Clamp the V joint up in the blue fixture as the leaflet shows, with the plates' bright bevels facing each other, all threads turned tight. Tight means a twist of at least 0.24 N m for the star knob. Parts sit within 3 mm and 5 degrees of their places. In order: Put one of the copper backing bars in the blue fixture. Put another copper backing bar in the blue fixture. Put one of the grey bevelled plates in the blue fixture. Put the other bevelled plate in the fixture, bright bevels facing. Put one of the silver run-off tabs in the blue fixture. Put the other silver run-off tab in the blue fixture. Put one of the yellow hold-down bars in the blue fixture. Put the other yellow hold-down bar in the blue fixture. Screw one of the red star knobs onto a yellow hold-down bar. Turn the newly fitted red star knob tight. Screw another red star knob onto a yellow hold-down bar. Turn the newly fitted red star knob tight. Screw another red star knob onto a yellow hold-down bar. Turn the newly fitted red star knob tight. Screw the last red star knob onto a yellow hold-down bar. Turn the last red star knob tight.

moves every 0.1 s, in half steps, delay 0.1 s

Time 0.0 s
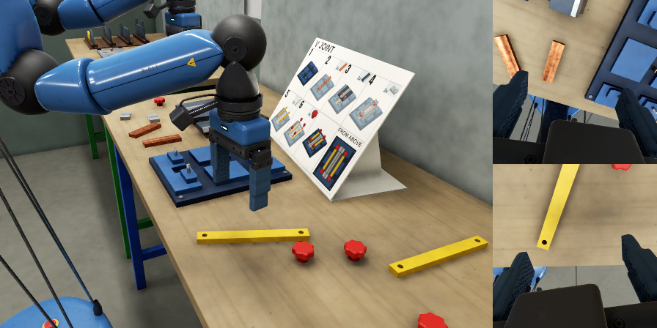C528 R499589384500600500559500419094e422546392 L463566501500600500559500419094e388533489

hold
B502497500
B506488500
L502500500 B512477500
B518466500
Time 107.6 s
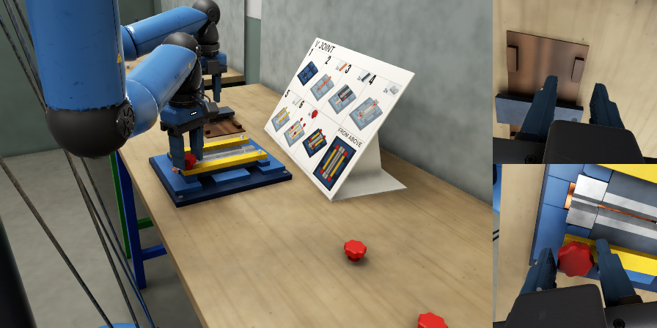C528 R471603438500600500541500591044e455548360 L476594515500600500411500455037e412545468

R500500500500392500460
R500500500500430500460
R500500500500472500460
R500500500500492500463
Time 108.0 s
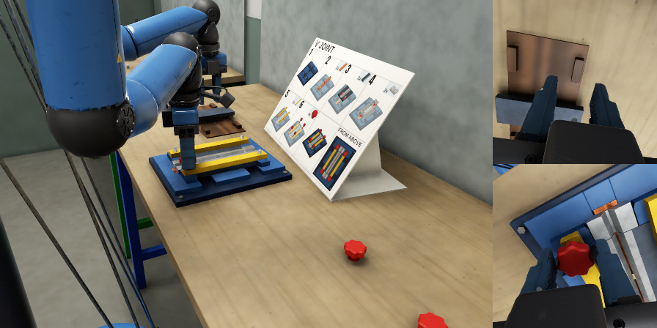C528 R471603438500600500479500598037e455548360 L476594515500600500411500455037e412545468

hold
hold
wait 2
R500500500500550500500
R500500500500600500500
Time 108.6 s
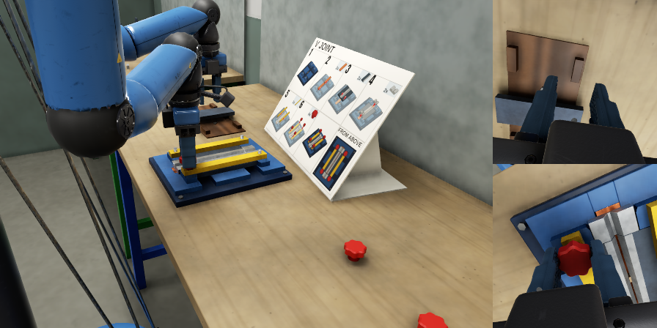C528 R471603438500600500481500598034e455548360 L476594515500600500411500455037e412545468

R500500500500614500500
R500500500500614500500
R500500500500616500500
R500500500500610500500
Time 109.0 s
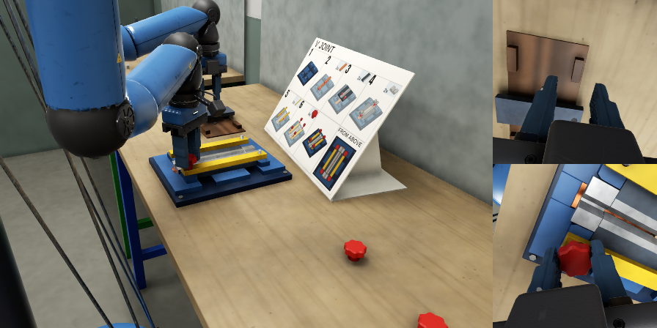C528 R471603438500600500563500578034e455548360 L476594515500600500411500455037e412545468

R500500500500582500500
R500500500500554500500
R500500500500542500500
R500500500500538500500
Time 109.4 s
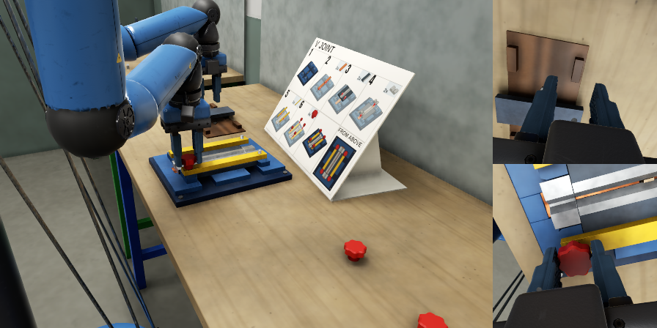C528 R471603438500600500594500535034e455548360 L476594515500600500411500455037e412545468

R500500500500538500500
R500500500500544500500
R500500500500570500500
R500500500500600500500
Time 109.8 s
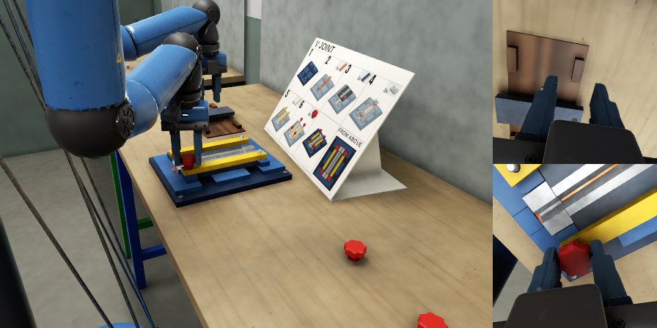C528 R471603438500600500600500497034e455548360 L476594515500600500411500455037e412545468

R500500500500612500500
R500500500500614500500
R500500500500616500500
R500500500500616500500
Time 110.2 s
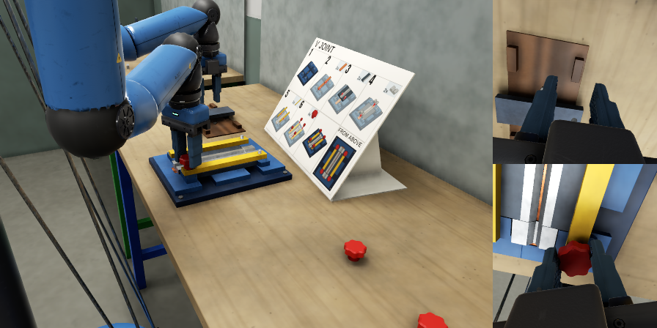C528 R471603438500600500571500430034e455548360 L476594515500600500411500455037e412545468

R500500500500616500500
R500500500500616500500
R500500500500616500500
R500500500500616502500
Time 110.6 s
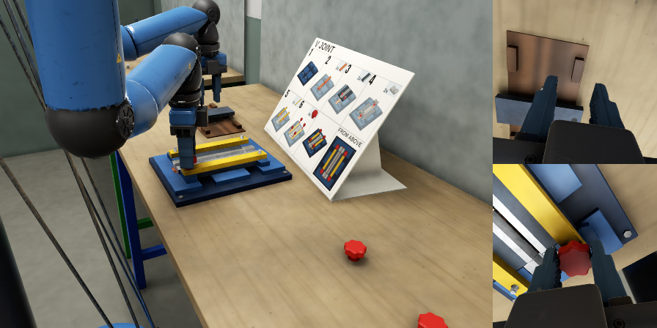C528 R471603438500600500479500402034e455548360 L476594515500600500411500455037e412545468

R500500500500616502500
R500500500500616500500
R500500500500616500500
R500500500500608500510
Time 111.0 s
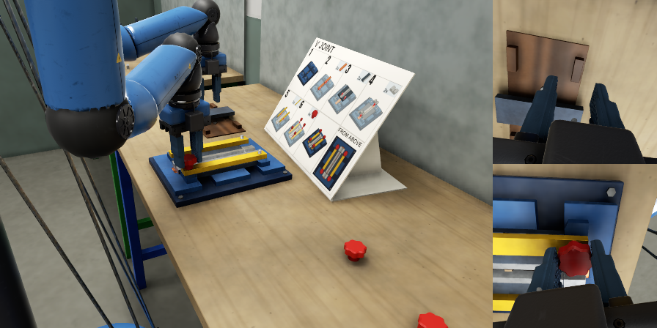C528 R471603438500600500411500455034e455548360 L476594515500600500411500455037e412545468

R500500500500570500500
R500500500500530500500
hold
hold
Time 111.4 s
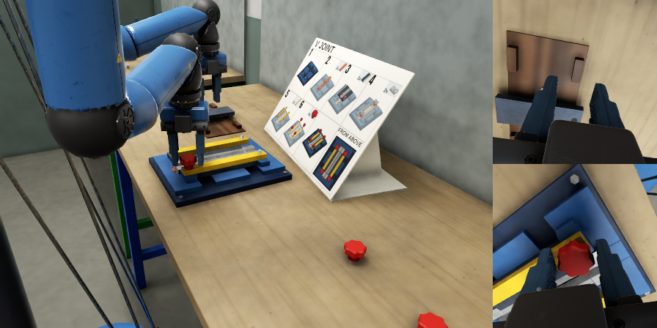C528 R471603438500600500400500497044e455548360 L476594515500600500411500455037e412545468

hold
hold
R498500500500454500500
R498500500500408500500
R500498500500394500500
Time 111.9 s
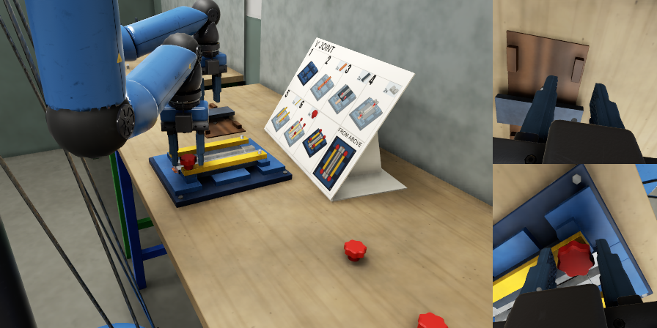C528 R471603438500600500401500483044e455548360 L476594515500600500411500455037e412545468

R500498500500392500500
R500500500500392502500
R500500500500392502500
R500500500500392500500
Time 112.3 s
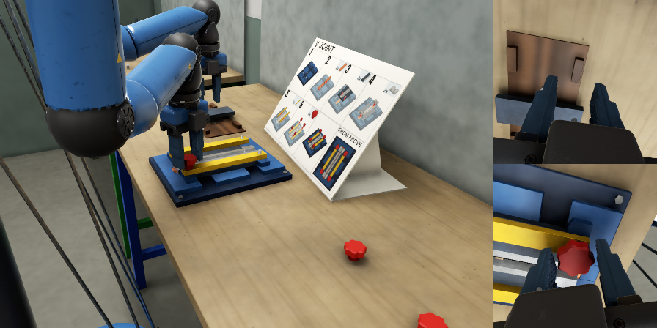C528 R471603438500600500446500416044e455548360 L476594515500600500411500455037e412545468

R500500500500392498500
R500500500500392500500
R500498500500394500500
R500498500500394500500
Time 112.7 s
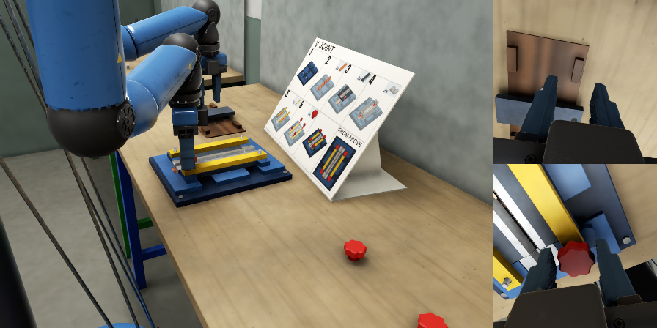C528 R471603438500600500535500406044e455548360 L476594515500600500411500455037e412545468

R500500498500392500500
R500500500500392500500
R500500500500392500500
R500500500500392500500
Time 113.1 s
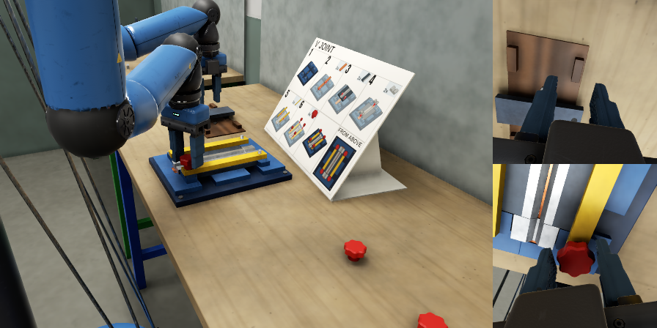C528 R471603438500600500593500463044e455548360 L476594515500600500411500455037e412545468

R500500500500392500500
R500500500500392500500
R500500500500392500500
R500498500500392500500
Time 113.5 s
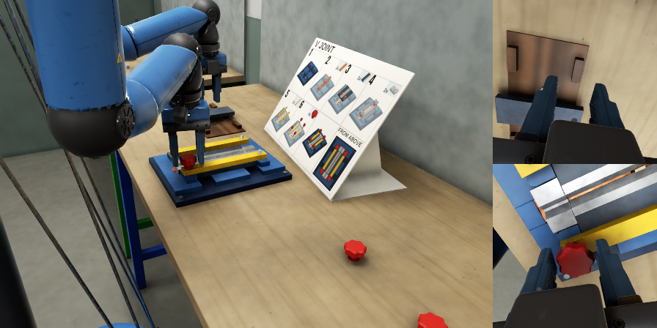C528 R471603438500600500590500543044e455548360 L476594515500600500411500455037e412545468

R500498500500394500500
R500500500500394500500
R500500500500392500500
R500500500502392500500
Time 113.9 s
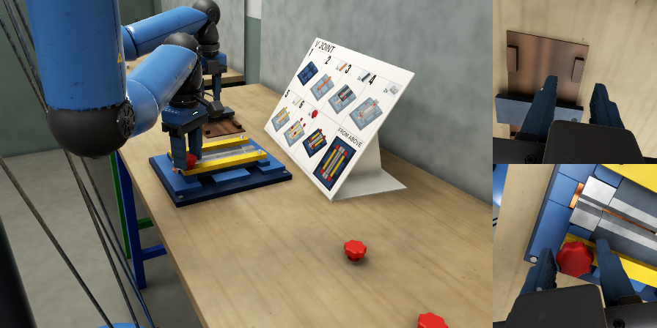C528 R471603438500600500529500596044e455548360 L476594515500600500411500455037e412545468

R500500500502400500460
R500500498500434500460
R500498498500472500460
R500498500500492500500
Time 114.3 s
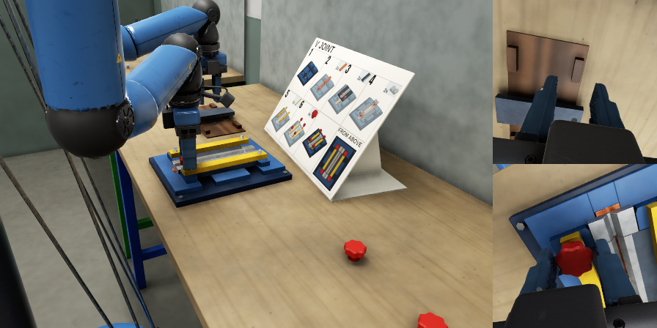C528 R471603438500600500471500596043e455548360 L476594515500600500411500455037e412545468

R500500500500498500490
R500500500500500500490
R500500500500500500490
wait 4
R500500500500546500500
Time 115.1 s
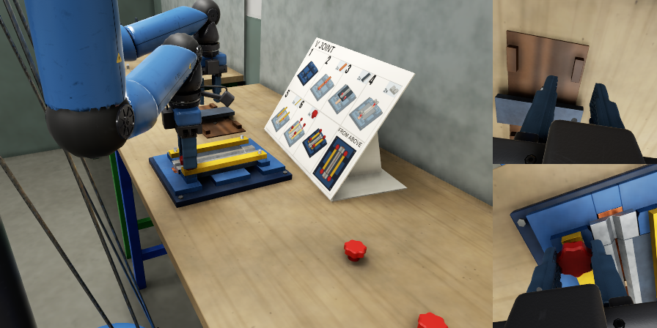C528 R471603438500600500468500595034e455548360 L476594515500600500411500455037e412545468

R500500500500592500500
R500500500500608500500
R500500500500608500500
R500500500500608500500
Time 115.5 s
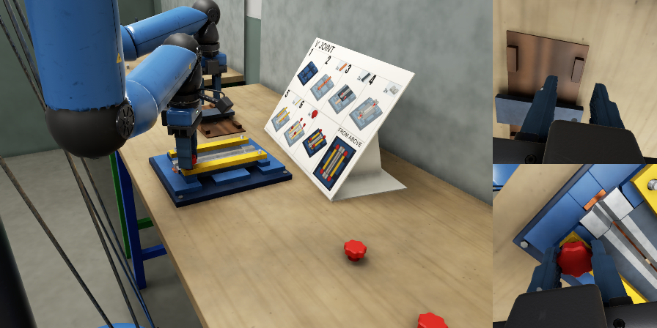C528 R471603438500600500533500595034e455548360 L476594515500600500411500455037e412545468

R500500500500608500500
R500500500500608500500
R500500500500608500500
R500500500500606500500
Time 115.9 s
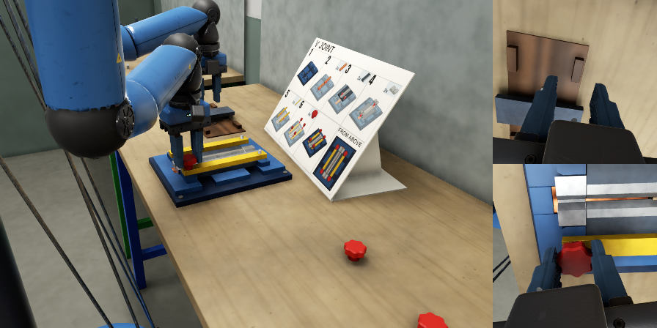C528 R471603438500600500592500540034e455548360 L476594515500600500411500455037e412545468

R500500500500606500500
R500500500500608500500
R500500500500608500500
R500500500500608500500
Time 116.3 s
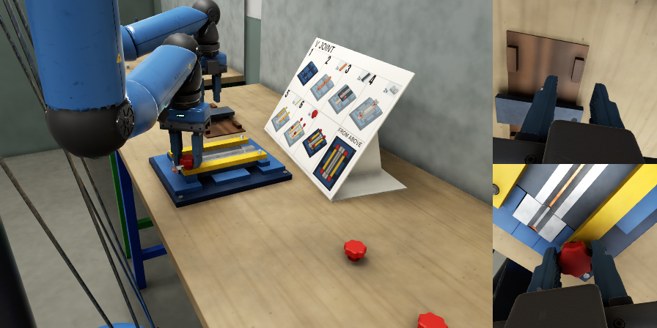C528 R471603438500600500592500460034e455548360 L476594515500600500411500455037e412545468

R500500500500608500500
R500500500500608500500
R500500500500604500500
R500500500500586500500
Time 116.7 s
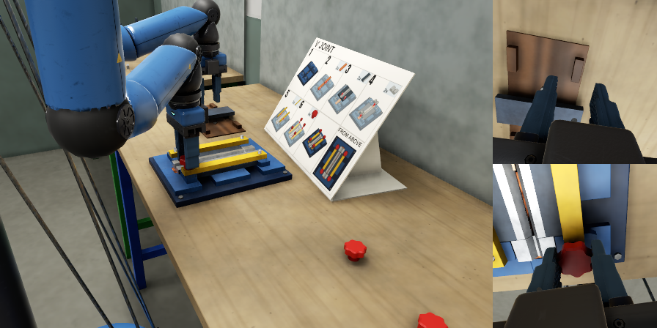C528 R471603438500600500542500409034e455548360 L476594515500600500411500455037e412545468

R500500500500566502500
R500500500500556502500
R500500500500556500500
R500500500500558500500
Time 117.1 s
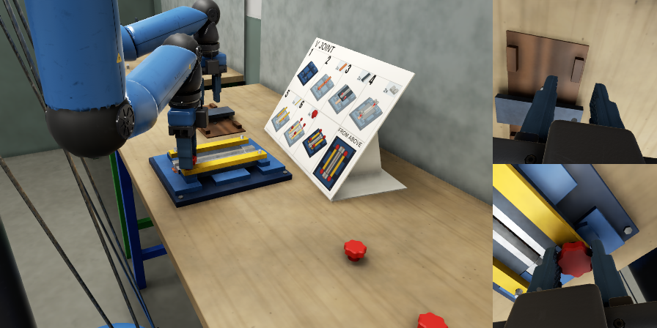C528 R471603438500600500483500401034e455548360 L475594515500600500411500455037e412545468

R500500500500554502500
R500500500500542502500
R500500500500530500500
R500500500500526500500
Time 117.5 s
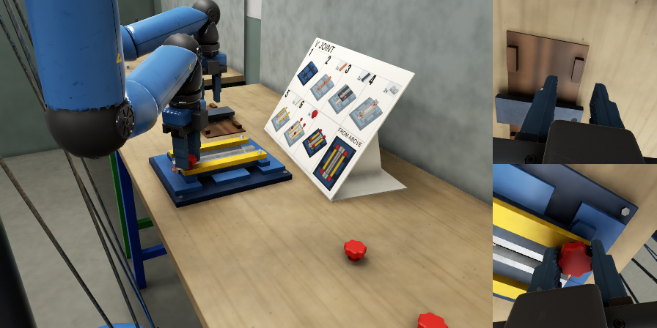C528 R471603438500600500452500412034e455548360 L476594515500600500411500455037e412545468

R500500500500522500500
R500500500500520500500
R500500500500522500500
R500500500500522500500
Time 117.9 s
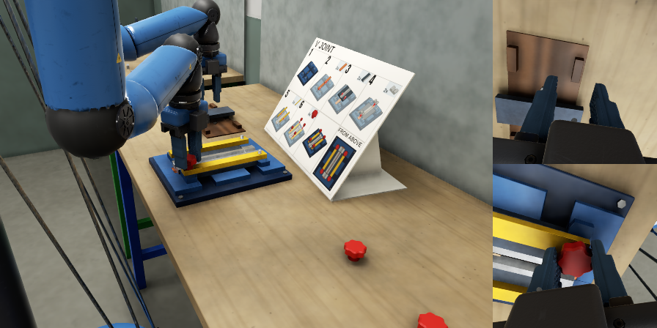C528 R471603438500600500441500420034e455548360 L476594515500600500411500455037e412545468

R500500500500522500500
R500500500500524500500
R500500500500524500500
R500498500500524500500
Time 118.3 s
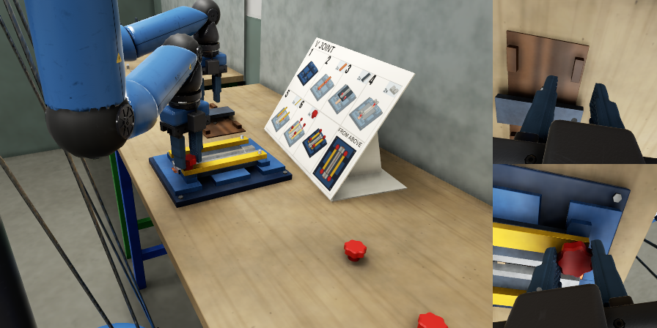C528 R471603438500600500430500428034e455548360 L476594515500600500411500455037e412545468

R500498500500524500500
hold
hold
R500500500500506500500
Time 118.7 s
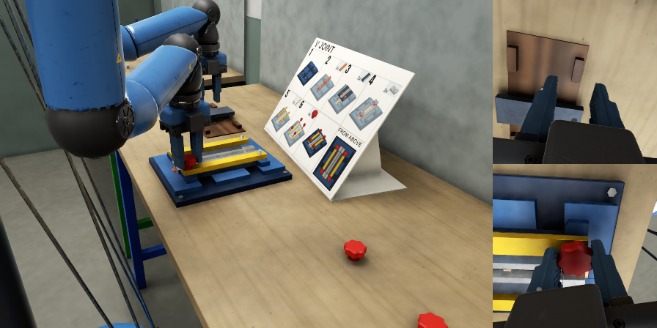C528 R471603438500600500423500436034e455548360 L476594515500600500411500455037e412545468

hold
R500500500500506500510
hold
hold
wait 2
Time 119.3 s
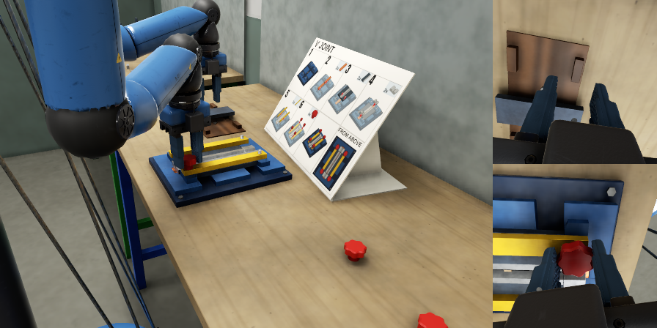C528 R471603438500600500422500437044e455548360 L476594515500600500411500455037e412545468

hold
R500494500
R500484500
R505474495500498500508
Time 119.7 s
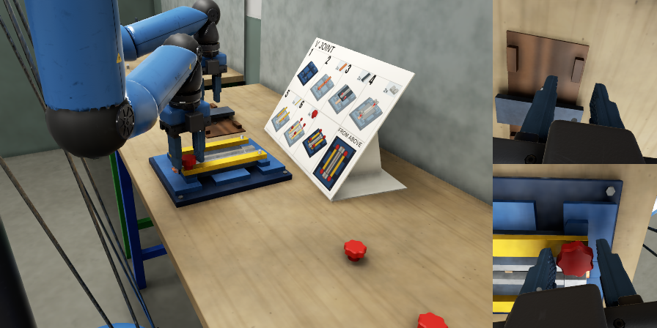C528 R471602438500600500422500438044e455548360 L476594515500600500411500455037e412545468

R515466484500492500500
R533466465500486500500
R555476444500478500500
R571488428500472500500
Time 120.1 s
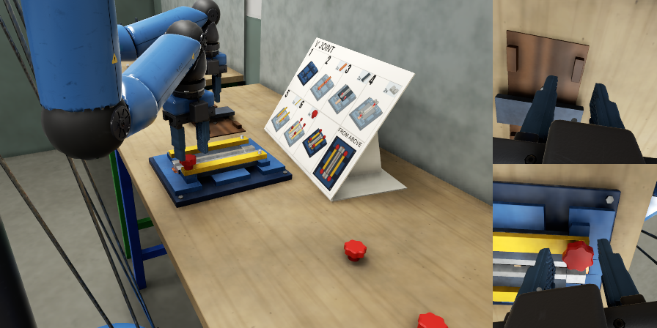C528 R476595433499600501427500432052e452547356 L475594515500600500411500455037e412545468

R581498417500468498500
R584506414500464498500
R586510414498464499500
R586512414498464499500
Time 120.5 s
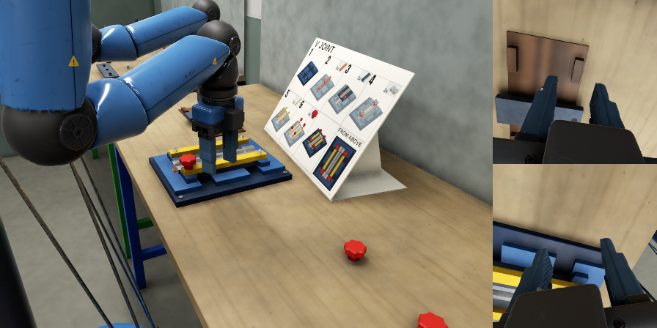C528 R492595417499600501444500417052e446546352 L476594515500600500411500455037e412545468

R588514411498464499500
R588514411500464498500
R588514411500464498500
R588512411497464497500
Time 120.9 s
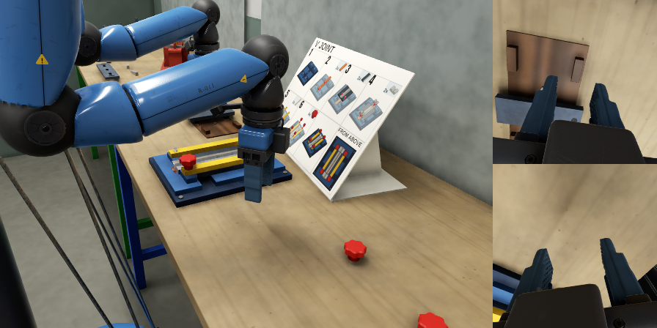C528 R510598397499600501468501405052e441547359 L475594515500600500411500455037e412545468

R588512411498464499500
R590514411498464499500
R590512413498464499500
R588512413498464499500
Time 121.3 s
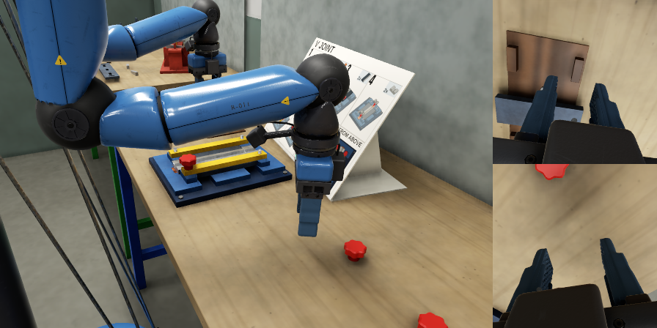C528 R532601375499600501499501400052e455548367 L476594515500600500411500455037e412545468

R588512411498464499500
R590512411498464499500
R590512411500464498500
R581514419500468498500
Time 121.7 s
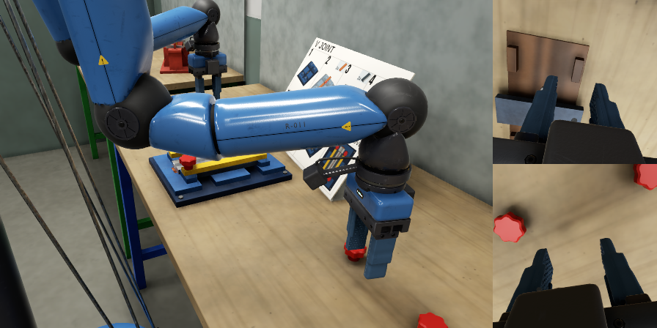C528 R549604358499600500523500403052e469547366 L476594515500600500411500455037e412545468

R570516430498472499500
R552516449498478500500
R532512470500488500500
R516508488500494498500
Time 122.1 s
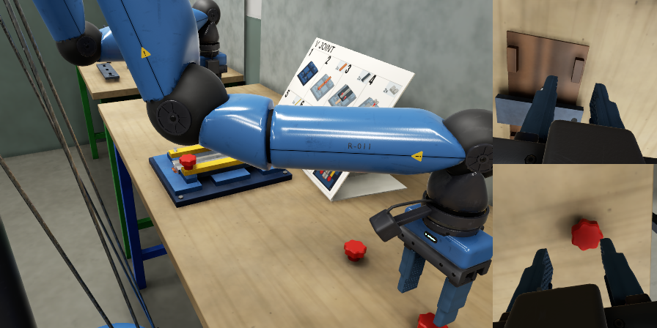C528 R564608342499600500544501410052e488542360 L476594515500600500411500455037e412545468

hold
hold
hold
hold
